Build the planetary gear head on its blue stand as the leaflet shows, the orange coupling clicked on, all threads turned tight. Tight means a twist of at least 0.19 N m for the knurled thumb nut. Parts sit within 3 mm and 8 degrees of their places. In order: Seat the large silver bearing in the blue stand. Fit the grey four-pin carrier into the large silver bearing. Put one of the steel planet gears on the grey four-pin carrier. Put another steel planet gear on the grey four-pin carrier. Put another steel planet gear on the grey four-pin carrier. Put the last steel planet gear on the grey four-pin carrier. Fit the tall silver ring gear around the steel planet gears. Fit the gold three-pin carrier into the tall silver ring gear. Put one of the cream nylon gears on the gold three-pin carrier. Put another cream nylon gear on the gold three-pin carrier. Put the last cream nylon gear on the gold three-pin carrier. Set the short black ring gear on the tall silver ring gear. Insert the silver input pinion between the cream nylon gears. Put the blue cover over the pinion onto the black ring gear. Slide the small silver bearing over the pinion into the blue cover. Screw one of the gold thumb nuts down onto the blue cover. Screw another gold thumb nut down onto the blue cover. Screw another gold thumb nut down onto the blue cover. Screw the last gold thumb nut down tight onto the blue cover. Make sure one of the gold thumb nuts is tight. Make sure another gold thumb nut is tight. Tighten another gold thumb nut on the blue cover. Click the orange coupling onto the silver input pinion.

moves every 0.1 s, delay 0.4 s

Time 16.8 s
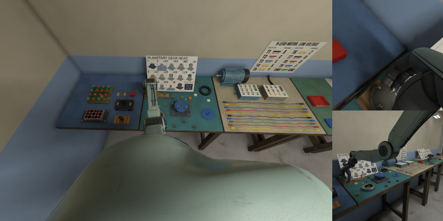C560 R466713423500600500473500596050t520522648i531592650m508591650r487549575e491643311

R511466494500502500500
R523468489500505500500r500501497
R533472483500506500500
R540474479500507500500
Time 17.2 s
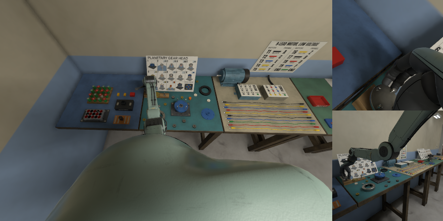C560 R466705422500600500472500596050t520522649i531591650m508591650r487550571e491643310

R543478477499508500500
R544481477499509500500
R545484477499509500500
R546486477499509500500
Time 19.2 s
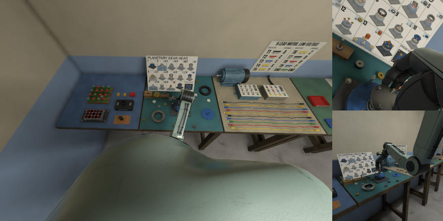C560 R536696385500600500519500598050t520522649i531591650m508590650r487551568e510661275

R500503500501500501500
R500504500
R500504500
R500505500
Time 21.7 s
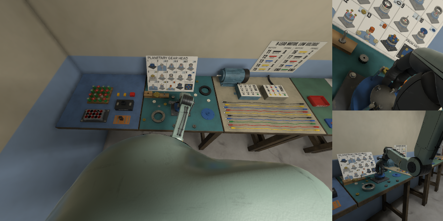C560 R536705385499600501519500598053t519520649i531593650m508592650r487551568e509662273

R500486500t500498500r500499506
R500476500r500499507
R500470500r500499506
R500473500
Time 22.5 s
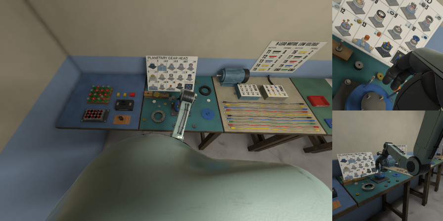C560 R536694385499600501519499598063t519515649i531597650m508597650r487548578e510661275

hold
Ri499501500m500499499
Rt500494501i497508502m499487494
Rt500484501i494516502m498465475
Rt500477499i493522499m499459453
Rt500479498i493519497m501472450
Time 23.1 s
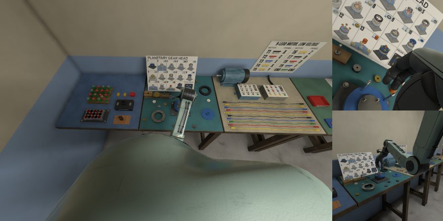C560 R536691385499600501519499598063t519515649i531597650m508597650r487548579e510661277

Ri494512497m501490471
Rm501498490
Rm501500495
hold
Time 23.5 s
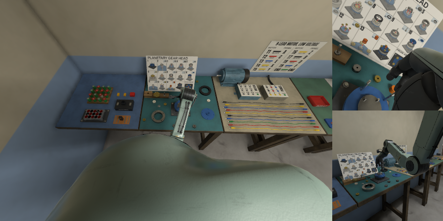C560 R536691385499600501519499598075t519492649i523620650m507554603r487548579e510661276

hold
hold
hold
R499499498500499500500t500507501i500497501
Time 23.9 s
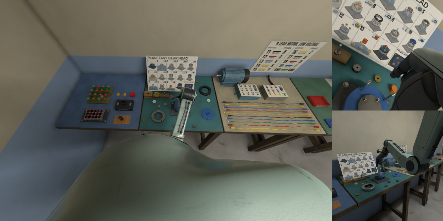C560 R536691385499600501519499598081t519487648i520624649m508552590r487548579e510661276

R498498496500497500500t500510501i500493501
R497498492500494500500t500512501i500490501
R495498487500492500500t500511500i500490500
R494497484501490500500t500511500i500490500
R493497482501488500500t500510499i500490500
R493498481500488500500t500510495i500490496
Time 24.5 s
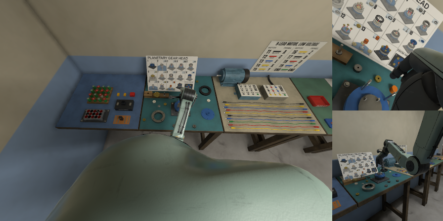C560 R536690384499600501517499598073t519494649i520620650m508552590r487548579e510661276

R493499482500488500500t501511488i500490490
R493500482500487500500t502510483i501490485
R494500482500487501500i502491484
R493502481500488501500t501506491i502491490
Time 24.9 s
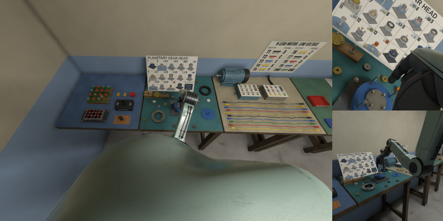C560 R533689376500600502500498600050t520509648i520604650m508552590r487548579e509663269

R493503481500488500500t501507496i501497496
R493504481499488500500t500505498i500497499
R493505482500488500500t500502500i500497500
R493507482500487501500
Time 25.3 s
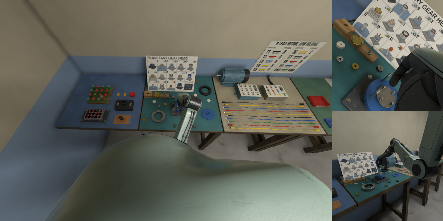C560 R530689369499600502483497598031t522521632i521591634m508552590r487548579e509664266

R493510481500487501500t500502500i500498500
R494514481500488500500i500498499
R494518482500488500500t501500500i500499500
R493525483499489500500t501500500i500499500
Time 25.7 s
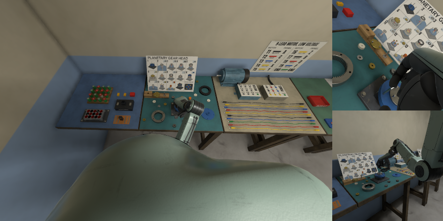C560 R527690361499600503465497594023t522527629i522586630m508552590r487548579e508665261

R494530486499491500500t500501500i500501501
R496530490500494500500
R499525495500496500500
R500518498
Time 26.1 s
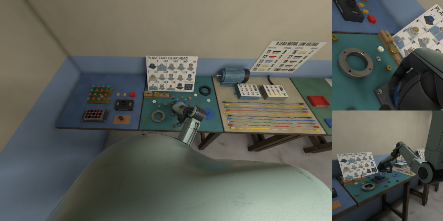C560 R523698352498600503445496584020t522528629i523583630m508552590r487548579e505666255

R500511499
R499505499
hold
R500500500
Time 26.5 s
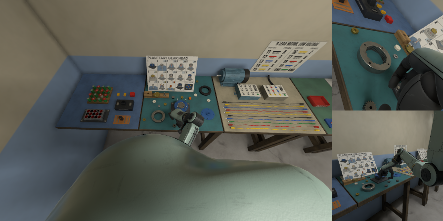C560 R522709348498600503439497579020t522529629i523584631m508552590r487548579e504666252

hold
R500501501
R500505501
R500511501
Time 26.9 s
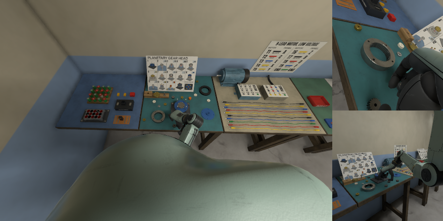C560 R522712348498600503438497579019t522529629i523584631m508552590r487548579e504666252

R501518501
R501523500
R500519500
R500512500t500502500i500498500
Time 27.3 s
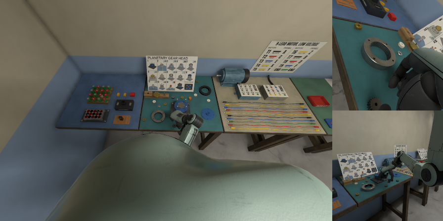C560 R522714348498600503438497579019t522529629i523584631m508552590r487548579e504666252

R500506500t500505500i500495500
Ri500495500
Ri501495500
R500500500i501495500
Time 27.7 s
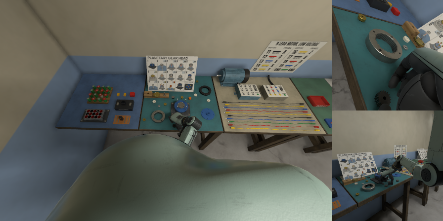C560 R522722348498600502438497579019t522529629i523584631m508552590r487548579e503666252

Rt500501500i501495500
Rt500502500i500495500
Rt500503500i500495500
Rt500504500i500499500
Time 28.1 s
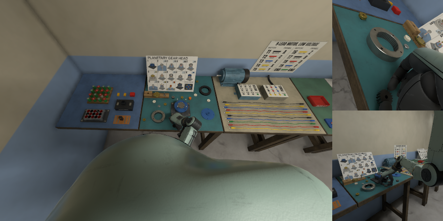C560 R522723348498600503438497579012t522534629i523578631m508552590r487548579e504666252

Rt500501499i500497498
Rt500505497i501494496m500500497r500500497
Rt501508496i502490495m500499496r500500496
Rt501509496
R499499500t501510495i502489495m500500496r500500497
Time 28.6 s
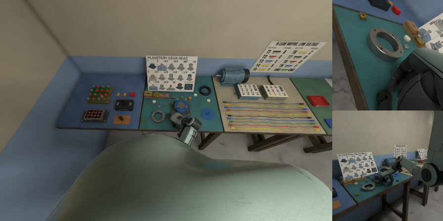C560 R522723348498600503438497579008t522536629i524574631m508552590r487548579e504666252

R500493500m500500496r500500497
R500484502m500500496r500500497
R502470507m500500496r500501497
R505459513m500500496r500501497
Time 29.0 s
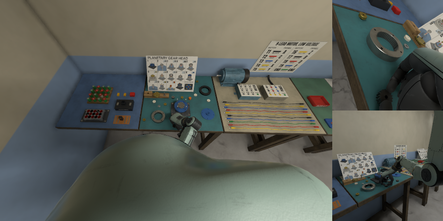C560 R522723348498600503438497579008t522535629i524573631m508551585r487548575e503666251

R508456521
R510458528t500510496m500501497r500501497
R512462534500499500500
R513467538
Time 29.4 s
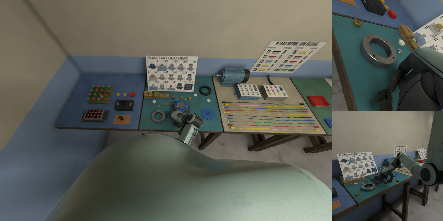C560 R523713350498600503438497579008t523536629i524573631m508552580r487549572e504666253

R513475540m500502499r500502499
R513485540500499501500
R511500533
R509513524
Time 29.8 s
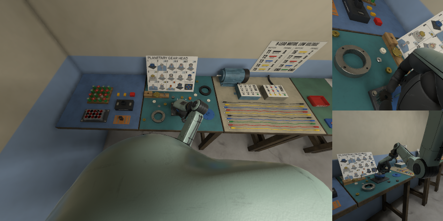C560 R527696363498600503438497578008t523536629i524573631m508553577r487550568e511664266

R505518513
R502516504
R500510499
R500504499
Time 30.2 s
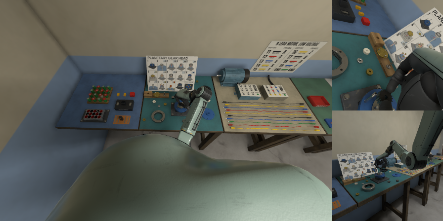C560 R533692379497600502437497577009t522536629i524573631m508554576r487552568e519658282

hold
hold
R500504500499500499500
R500507500497500499500
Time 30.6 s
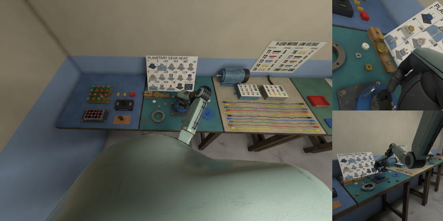C560 R534698382497600503437496578009t522536629i524573631m508554576r487552568e520657285

R500509501
R500509501
R500508500
R500505499
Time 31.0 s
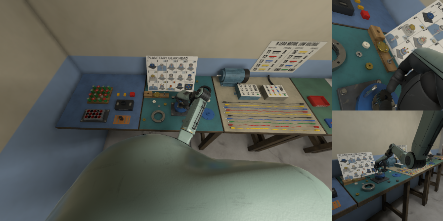C560 R534700381498600500437498578009t522536629i524573631m508554576r487552568e520656285

R499504499
R499504500
hold
hold
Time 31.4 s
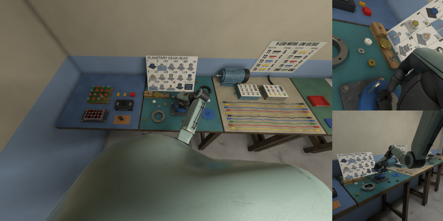C560 R534703382498600500437499578009t522536629i524573631m508554576r487552568e520656285

hold
hold
R500504500t500505498i501495498
R500507500t501500500i500499500
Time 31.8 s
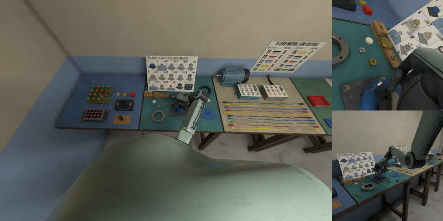C560 R534704382498600500437499578009t522536629i524573631m508554576r487552568e520657285

Rt500499500i500501500
R500501500
Rt500498500i500502500
Rt500497500i500504500m500499503r500499502
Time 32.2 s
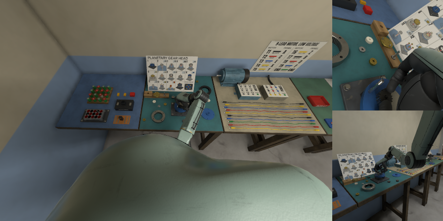C560 R534705382498600500437499578009t522535629i524573631m508554576r487552568e520657285

Rt500497500i499506500m500499505r500498504
Rt499499499m500498508r500497507
Rt500501499m500499508r500498508
Ri500500499m500500507r500499506
R500498500t500501500m500500505r500499504
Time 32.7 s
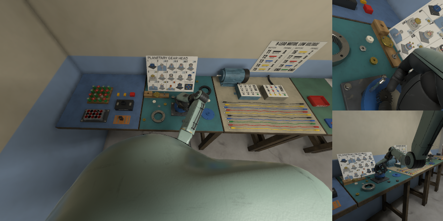C560 R534706382498600500437499578013t523533629i524576631m508554578r487551569e520657285

R500492499
R500484499500502500500t500498500i500502500r500500502
R501477496500507500500t500496500i500504500
R502475493500511500500
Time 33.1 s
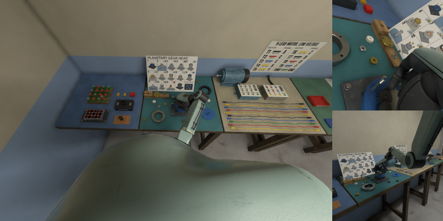C560 R534706382498600500437499578014t522533629i523580631m508552586r487549577e520657285

R503480492500513500500
R502487493500514500500
R502492493500513500500
R502495493500512500500
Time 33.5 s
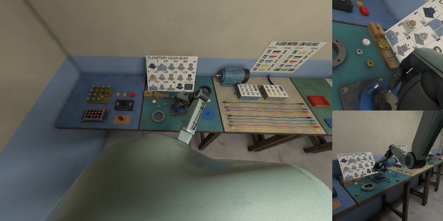C560 R534700381498600500441499581016t522531629i523581630m508552589r487548580e519657283

R503497493500512500500
R502497493500513500500
R502497493500513499500
R502499493500513499500
